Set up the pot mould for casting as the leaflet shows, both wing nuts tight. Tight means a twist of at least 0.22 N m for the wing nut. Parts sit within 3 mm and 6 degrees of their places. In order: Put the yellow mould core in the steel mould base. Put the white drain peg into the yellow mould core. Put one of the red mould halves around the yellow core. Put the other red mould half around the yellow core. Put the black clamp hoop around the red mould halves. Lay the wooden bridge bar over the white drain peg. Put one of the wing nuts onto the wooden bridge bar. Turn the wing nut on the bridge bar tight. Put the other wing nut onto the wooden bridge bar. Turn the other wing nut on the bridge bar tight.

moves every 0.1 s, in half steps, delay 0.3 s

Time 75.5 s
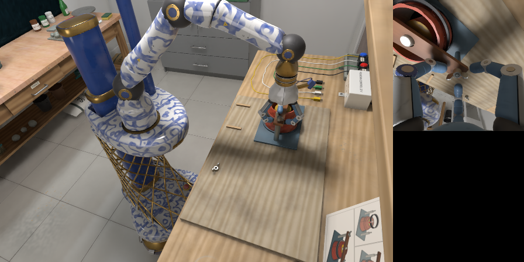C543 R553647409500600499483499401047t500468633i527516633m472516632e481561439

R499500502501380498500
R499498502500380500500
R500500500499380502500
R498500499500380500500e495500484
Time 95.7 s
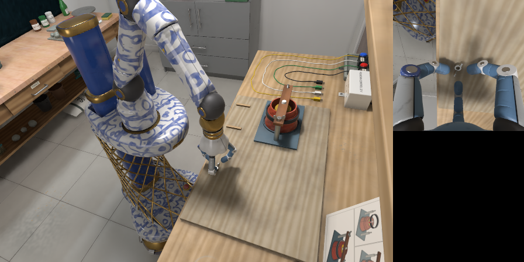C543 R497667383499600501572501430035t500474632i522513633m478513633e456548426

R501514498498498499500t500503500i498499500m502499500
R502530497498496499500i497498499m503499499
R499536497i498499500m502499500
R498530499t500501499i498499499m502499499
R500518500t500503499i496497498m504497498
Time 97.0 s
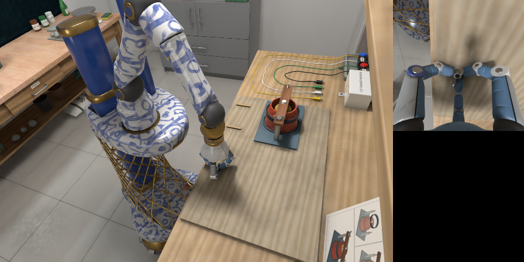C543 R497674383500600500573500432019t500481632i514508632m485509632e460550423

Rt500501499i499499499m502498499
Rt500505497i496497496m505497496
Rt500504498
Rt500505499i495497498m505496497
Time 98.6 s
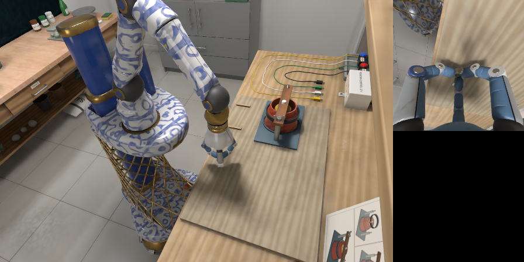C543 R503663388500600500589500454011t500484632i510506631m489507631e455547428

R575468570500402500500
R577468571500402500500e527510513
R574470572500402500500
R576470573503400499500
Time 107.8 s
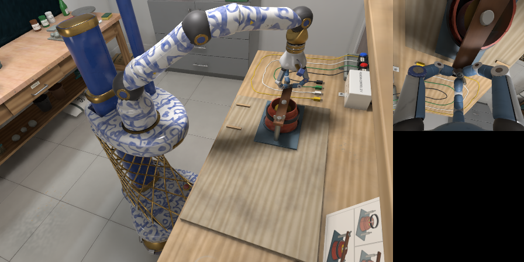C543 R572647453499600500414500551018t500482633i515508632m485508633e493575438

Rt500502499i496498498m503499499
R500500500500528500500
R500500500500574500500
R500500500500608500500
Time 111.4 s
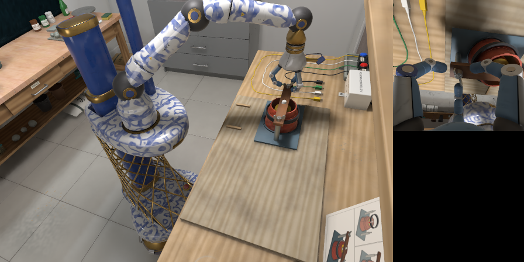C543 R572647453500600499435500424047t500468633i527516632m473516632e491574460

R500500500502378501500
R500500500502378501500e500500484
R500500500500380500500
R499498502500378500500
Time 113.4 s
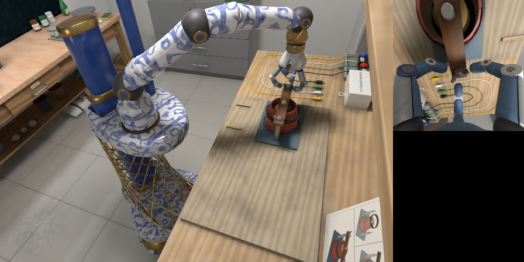C543 R572647453499600500443500582045t500470633i526515632m473515632e493574439

Rt500500499i496498498m502499498
Rt500498500i498499500m502499500
Rt500503500i496498500m504498500
Ri497498501m503498501
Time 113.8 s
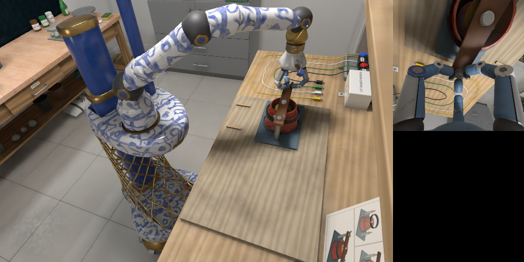C543 R572647453499600500413500550023t500482633i520511633m484509633e493575437

R500498500500508500500t500505500i496498500m503498500
R500498500500550500500t500504500i496498500m499500500
R500500500500594500500t500500499i498499498m502499498
R500500500500616500500t500502498i494498496m506497496
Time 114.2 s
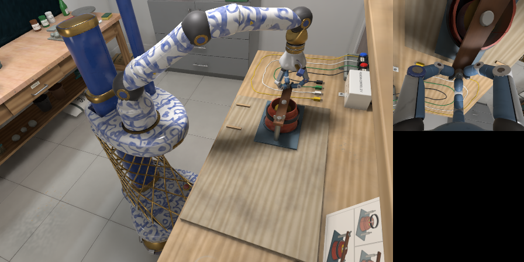C543 R572647453500600500414500551018t500483633i516509632m487508632e493575437

R501500503500620500500t500504497i491496494m509495494
R500498500500622500500t500504497i491497494
R500498500498622499500t500505498i490498495m509495495
R500498500498622499500m509494495
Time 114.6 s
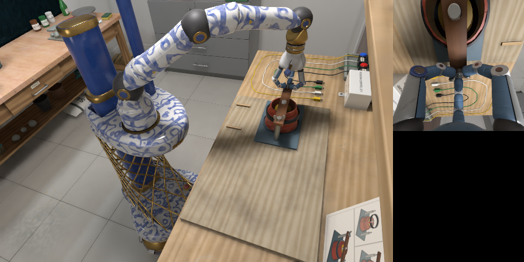C543 R572647453499600500454499589014t500486632i516507632m488507632e492574439

R502498501500622500500
R502500501500622500500t500504497m509494494
R502500501500622500500i491501496m508495494
R502500501500622500500t500503498i492502497m507495495
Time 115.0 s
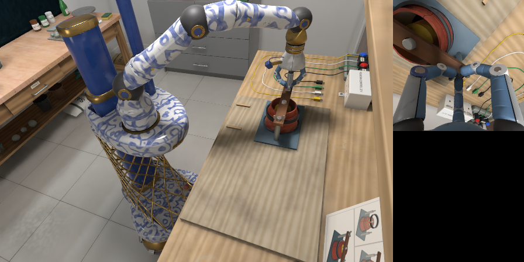C543 R572647453500600500541500591011t500487631i515504632m489507632e491572443

R502500501500622500500e498498529
R502500501500622500500m507496495
R502500501498624499500i493503497
R503500499498622499500i494503498
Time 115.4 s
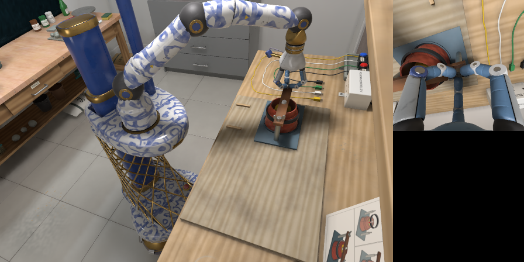C543 R571647453500600501597500524011t500486632i514504632m489506632e491572447

R503500499500624500500t500503498m507497496
R503500499500622500500
R503500499500622500500i495503498
R503500499498620499500
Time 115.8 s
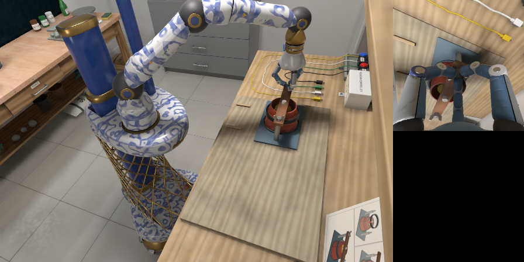C543 R571647453500600500580500440011t500486632i514504632m488506632e491572453

R501500498498622499500
R501500498500624500500m507496495
R501500498500624500500t500501499i497501499m505497497
R501500498498620499500i499501500m502499499
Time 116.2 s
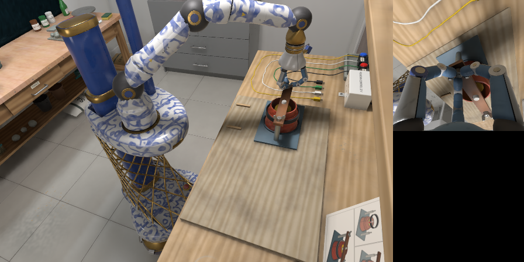C543 R572647453500600500503500400011t500487631i513505632m488506633e491573457

R501500498498614499500t500499500i501500500m499500500
R501500498500574500500t500498500i501501500m499500500
R501500498500528500500t500497501i501502500m498500500
R498500499500500500500t500497501i502503500m498501500
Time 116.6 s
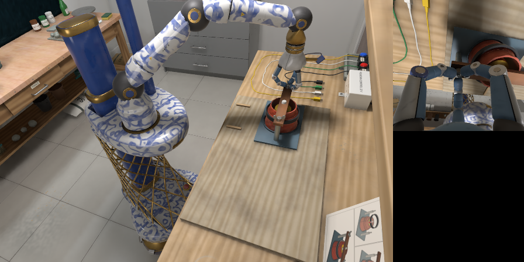C543 R572647453500600500424500435011t500487631i514505632m488507633e491574461

R497500501500482500500t500498500
R498500499500444500500t500492500i507507500m493504499
R500500500500404500500t500487502i512511500m489506499
R500498500500384500500t500486501i512511500m489507499
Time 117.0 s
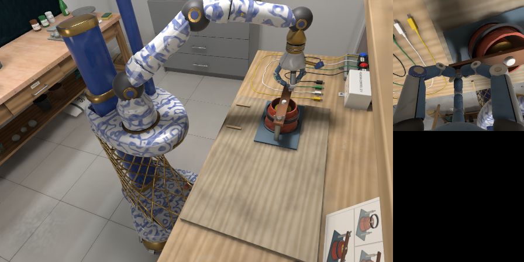C543 R572647453500600500407500463016t500485632i516505632m485508633e491574462

R500498500500380500500i507506500m493505500
R500498500500378500500i502501500
R500500500500380500500t500499500
R500500500502378501500e499498486
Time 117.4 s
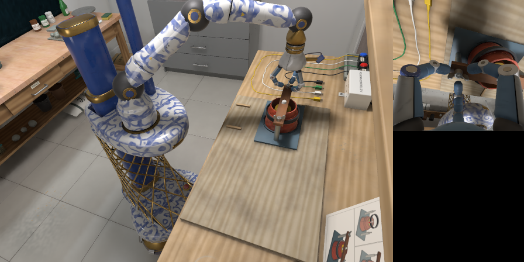C543 R572647453500600499444499417040t500472633i525514632m476513632e491573459

R498498499502380501500
R500500500500378500500
R500500500500378500500
R500500500502380501500
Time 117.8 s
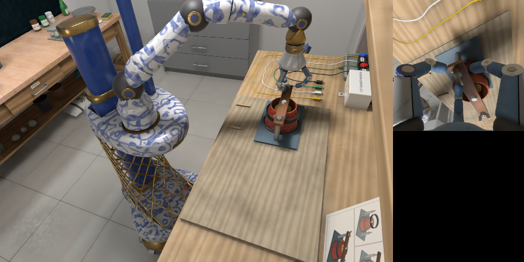C543 R572647453500600499529499404047t500468633i528516632m473516632e491572456

R500498500502378501500
R500498500500380500500
R500500500500380500500
R500500500500380500500
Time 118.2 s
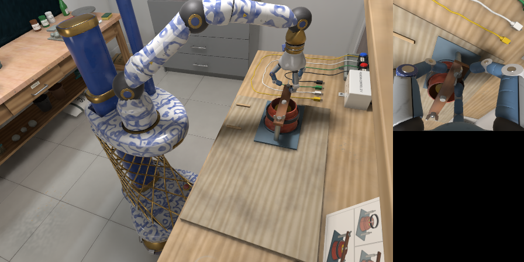C543 R572647453500600500593500464047t500468633i528515632m473516632e491572451

R500500500500380500500
R498500499500380500500
R498500499501378503500
R500498500499378502500
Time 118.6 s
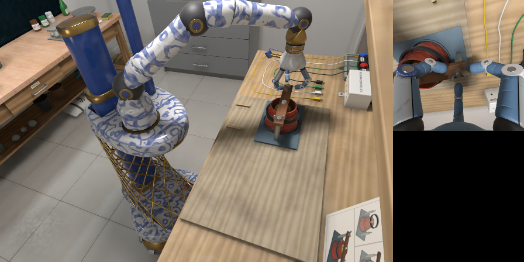C543 R572647453500600500587499549047t500468633i528515632m473516632e491572447

R500500500500380500500
R500500500500380500500
R500500500502380501500t500502500i498499501m502499500
R500500500502378501500t500507500i493496501m507496500
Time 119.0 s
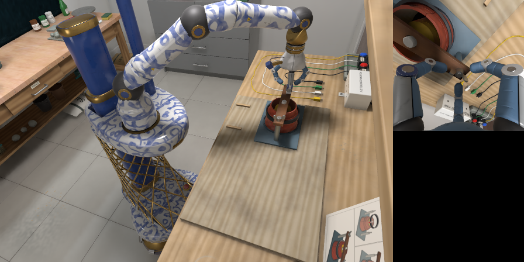C543 R572647453500600500516500599047t500468633i528515632m473516632e492573443

R498500499500388500500t500511500i490495500m510494500
R500500500500432500500t500511500i489494500m510494500
R500500500500476500500t500511500i489494500m499500500
Rt500497499i500500499m502499498
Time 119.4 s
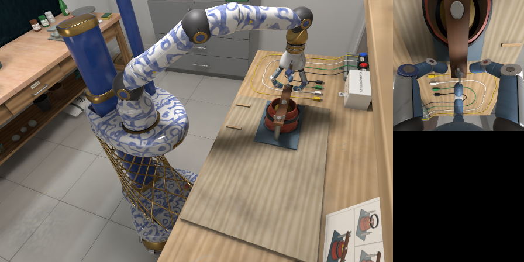C543 R572647453499600500442499581045t500470633i527515633m474515632e492574438

Rt500497498i500500497m505497496
Rt500498497i498499495m509495495
Rt500503497i495497495m510494494
R499498497500502500500t500503498i495497497
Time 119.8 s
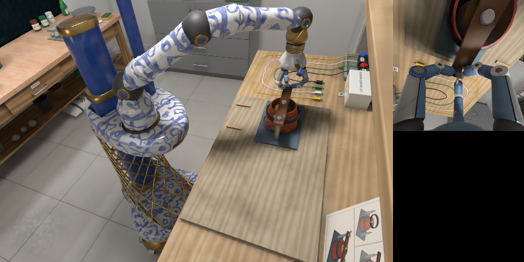C543 R572647453499600500414500551023t500482633i515508633m479512633e493575437

R499498497500536500500t500505498i494497497m511493493
R501498498500584500500i494496497m509494494
R503498499500614500500t500506498i492495496m509493495
R504498497498624499500t500505499i492495496m507493496
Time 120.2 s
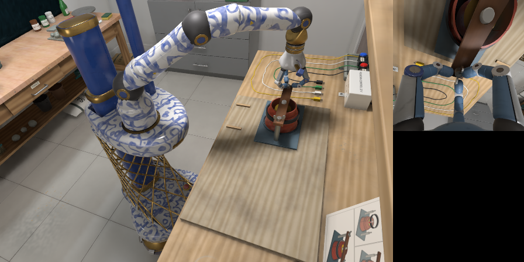C543 R572647453499600500414499551019t500481629i513508628m484510630e493575437

R504498497498624499500t500505499i491495495m507493496
R504500497500624500500i490495495
R504500497501626498500t500506498m507493495
R502502497500626500500t500506497
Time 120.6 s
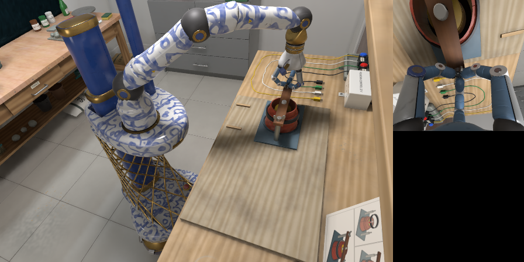C543 R571647453499600500469500595011t500485629i512506629m490508628e492573440

R502502497500626500500i490496493m507493494
R502502497500626500500
R501502498498622499500
R501502498500624500500
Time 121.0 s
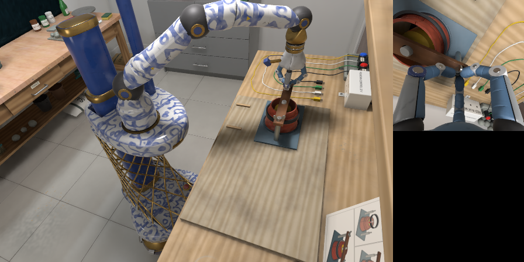C543 R572647453500600501555500584010t500485630i511506630m491508630e492572444

R501502498500624500500e499500527
R501502498500624500500
R501502498498618499500
R501502498498602499500
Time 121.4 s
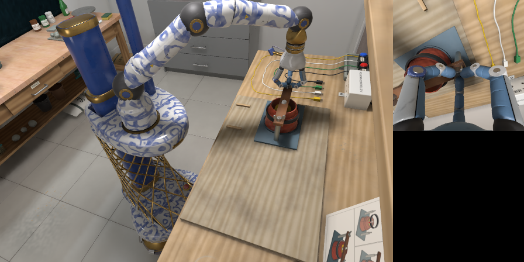C543 R572647453500600500598500520010t500485630i511506630m491508630e491572448

R501502498498596499500
R501502498500594500500
R501502498500596500500
R500502500498594499500
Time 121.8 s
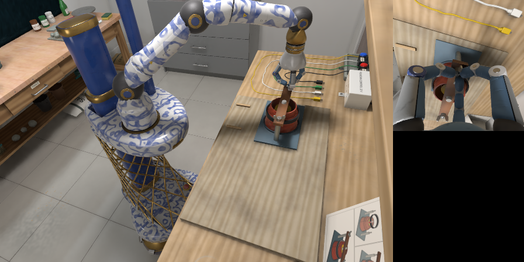C543 R572647453500600500579500439010t500485630i511506630m490508630e491572453

R500502500498596499500
R500502500498594499500
R500502500498596499500
R500502500500596500500i490499494m505490494
